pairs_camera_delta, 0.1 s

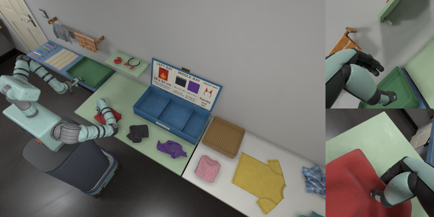R -557 42 1617, 14 62 77, -85 -32 42, 6, tips 12 32 103, 13 51 105, 3 50 105. L -712 -220 1566, 25 12 96, -44 90 0, 43, tips 13 -11 104, 18 -67 105, 4 -68 105. Base. Camera 1385, 1 -56 -83

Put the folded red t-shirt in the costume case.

R: position x=+1 y=+2 z=+3 rotation rx=+0.0 ry=-0.1 rz=+0.0 grip=-6 thumb thumb_x=+4 thumb_y=+27 thumb_z=-14 index index_x=+4 index_y=-20 index_z=-9 middle middle_x=+0 middle_y=-10 middle_z=-4 | L: position x=+0 y=+0 z=+1 grip=-1 thumb thumb_x=+0 thumb_y=+0 thumb_z=+0 index index_x=+0 index_y=+0 index_z=+0 middle middle_x=+0 middle_y=+0 middle_z=+0 | base forward=+0 left=+0 turn_left=+0.0
